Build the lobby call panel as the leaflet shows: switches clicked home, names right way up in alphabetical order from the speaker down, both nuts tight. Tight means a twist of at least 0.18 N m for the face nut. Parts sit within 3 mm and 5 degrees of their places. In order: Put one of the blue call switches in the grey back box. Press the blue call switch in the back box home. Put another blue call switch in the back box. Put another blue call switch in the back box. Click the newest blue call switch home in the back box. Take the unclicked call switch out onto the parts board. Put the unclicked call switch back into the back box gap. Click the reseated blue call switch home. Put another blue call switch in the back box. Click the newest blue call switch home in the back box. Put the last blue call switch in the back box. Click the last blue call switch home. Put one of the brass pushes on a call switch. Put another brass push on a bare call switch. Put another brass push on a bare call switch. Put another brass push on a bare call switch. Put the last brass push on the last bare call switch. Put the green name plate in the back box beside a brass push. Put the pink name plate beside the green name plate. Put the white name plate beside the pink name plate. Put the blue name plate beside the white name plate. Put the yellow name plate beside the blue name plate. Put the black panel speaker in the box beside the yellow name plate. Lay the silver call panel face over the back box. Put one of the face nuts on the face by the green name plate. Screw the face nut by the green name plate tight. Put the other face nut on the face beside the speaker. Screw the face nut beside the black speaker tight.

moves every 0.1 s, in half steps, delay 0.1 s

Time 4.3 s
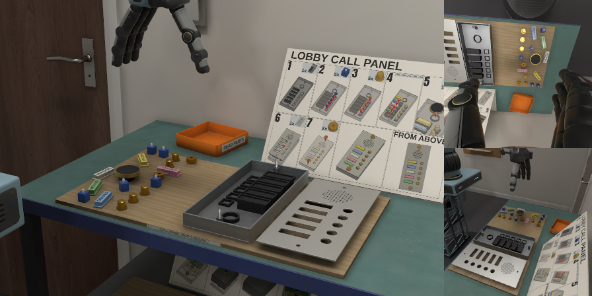C521 R468569560500600500411500545152t500408676i530590678m500590678r470590678e412445474

hold
Ri500503499r500503499
Ri500513494r500513494
Ri500520490r500520490
Ri500528482r500528482
Ri500522485r500522485
Ri500515489r500515489
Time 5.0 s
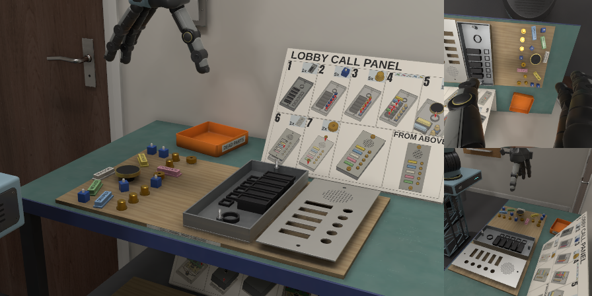C521 R468569560500600500411500545152t500408676i530609669m500590678r470609669e412445474

Ri500508494r500508494
hold
hold
R499500506500508500500t500504500m500497500
R498500516500518502500t500507500m500493500
R496500535502536504500t500510500m500490500
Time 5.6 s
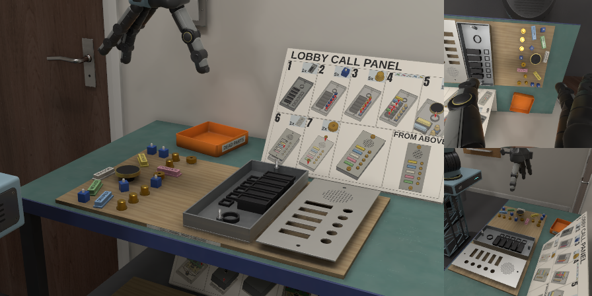C521 R467569561500600500412500547152t500408676i530624658m500590678r470624658e412446474

R494500553505558505500t500511500m500489500
R493506561505568505500t500510499m500490499
R491516563507570505500t500508499m500490499
R492532555506560503500t500507499m500489499
R495548541506544501500t500506500m500489500
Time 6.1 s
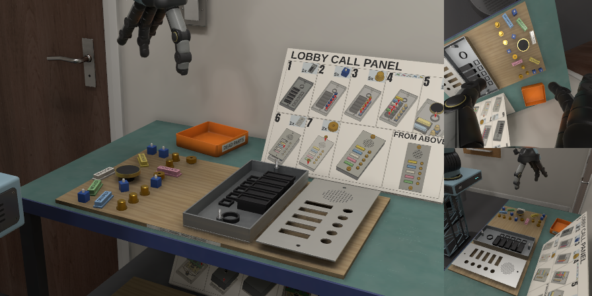C521 R466570574497600504447495585127t500423676i530624658m500573678r470624658e415449483

R495564527504532502500t500507500m500489500
R496574519504522502500t500507500m500489500
R498578516504518500500t500508500m500488500
R498578516504518500500t500509500m500488500
R498574514504516500500t500509500m500489500
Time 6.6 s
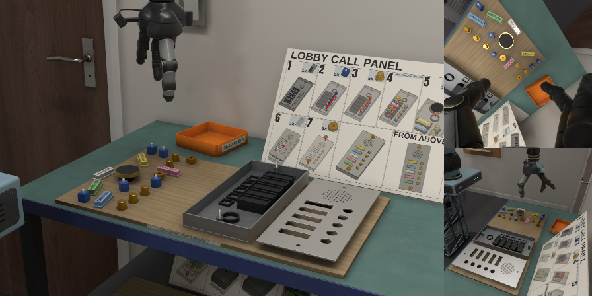C521 R465588583497600508476491597101t500432676i530624658m500557678r470624658e420454493

R498568514502514500500t500509500m500495500
R497554510502512500500t500509500m500496500
R499536506502508500500t500509500
R500516502502504498500t500509500
R500506500t500499500m500497499
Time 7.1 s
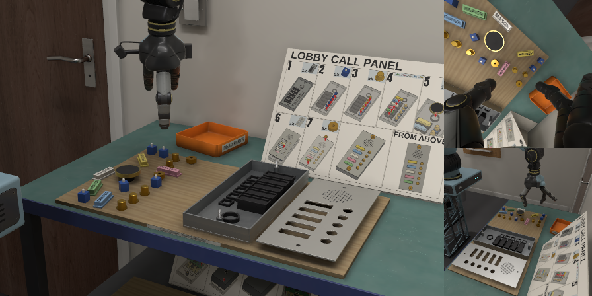C521 R465604586498599510488490599079t500444676i530624658m500547678r470624658e424459502

Rt500506500i500499501m500487498r500499501
R500500500t500501500i500501499m500500499r500501499
Rt500505500m500503500
Rt500504500m500499500
Rt500500499m500503500
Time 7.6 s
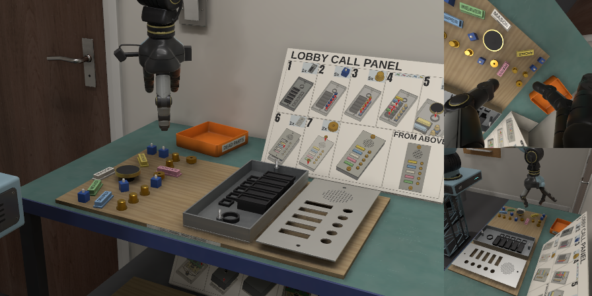C521 R465605586499599510489490599070t500449676i530623659m500542677r470623659e424460502

R500496502500502500500t500502498i500502498m500498494
R498492504500504500500t500505493m500496489
R498488514502516502500t500509488m500492485
R495488529504534502500t500511484m500491488
R495498541506550499500t500511487m500491493
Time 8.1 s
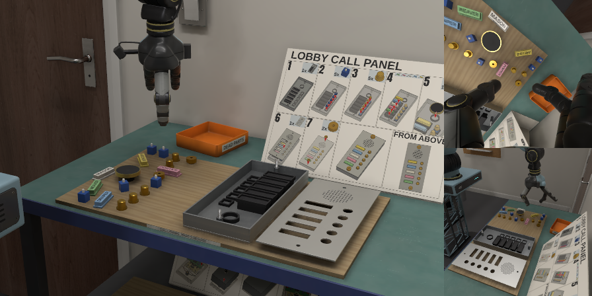C521 R465604587499599511492489599061t500454673i530622659m500539669r470623659e423459503

R492512551506558499500t500508492m500490498
R492534549506552497500t500505497m500489500
R494554537504540498500t500504499m500489500
R497570527504530498500t500504501m500495500
R498578520504522498500t500505502m500496500
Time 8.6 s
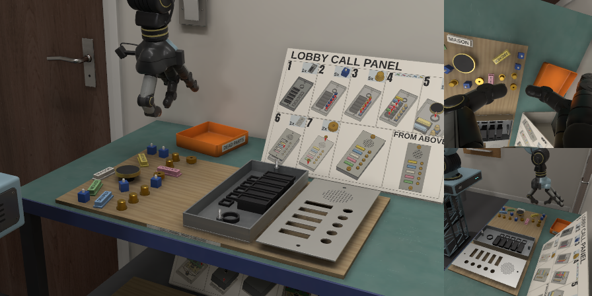C521 R463608599505599514536485592033t500468656i530622659m500524660r470623659e417464514

R498574514504516498500t500506501
R497562510502512498500
R499544506502508500500t500505500
R498528504502504500500t500505500
R500512500
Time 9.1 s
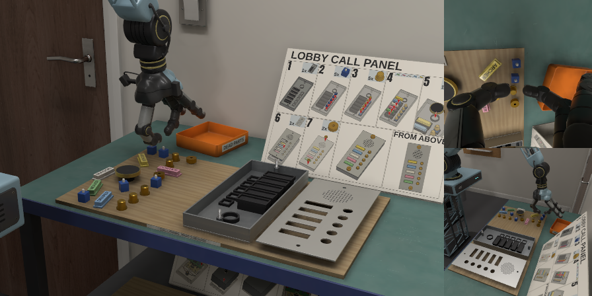C521 R463627604509599514553483583021t500474658i530622659m500519660r470623659e417473526

Rt500501499i500502498m500496498
Rt500504497i500499501m500491496r500498501
R502500500t500499500i500503497m500500499r500502498
Rt500501500m500503501r500504496
Rr500505496
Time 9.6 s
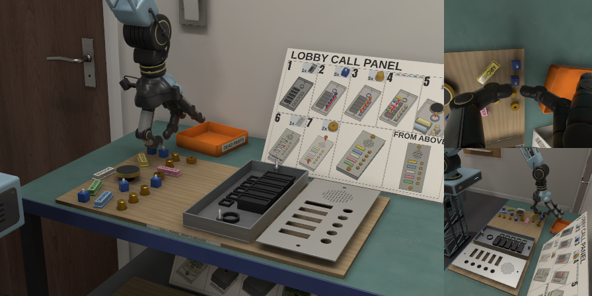C521 R463629604509598515553482583011t500479657i530621660m500513658r470619662e417474527

Rt500501501i500504496r500505496
R500502500m500501501r500504496
R500508498r500502498
R500514498
R500518498r500503497
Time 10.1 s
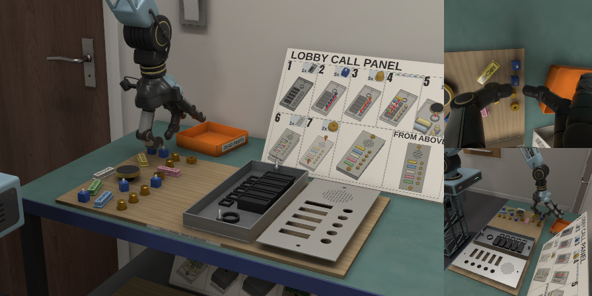C521 R463630603509598515553482583016t500479658i530622660m500518660r470623659e418474527

R500520500
R500520500
R500516500
R500512500
hold
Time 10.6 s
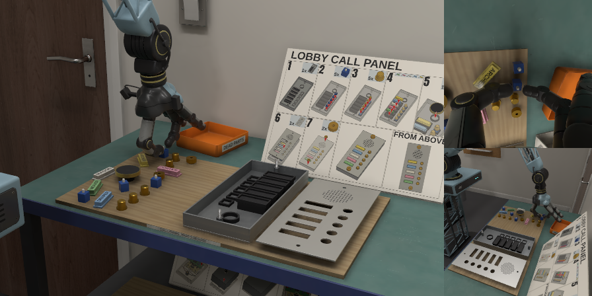C521 R463635603509598515553483583016t500479658i530622660m500518660r470622659e419477530

hold
hold
hold
hold
Rt500502500i500503497m500498500r500502498
